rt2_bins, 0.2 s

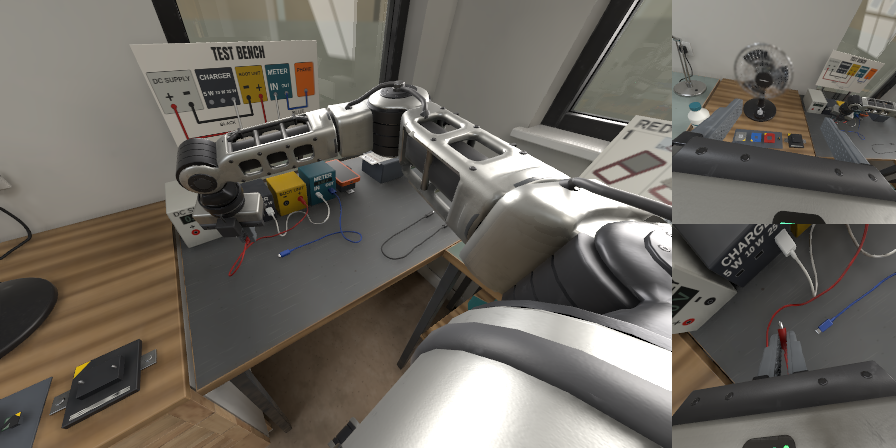R 507 -123 71, 25 -17 -95, -55 -84 0, 10. L 209 368 437, 92 -26 -29, -27 -96 2, 110. Base. Head -39 41. Camera 106 -53 420, 59 -47 -66, -63 -78 0

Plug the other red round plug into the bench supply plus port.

0 149 164 128 127 128 160 255 128 128 128 128 128 128 0 128 128 128 128 128
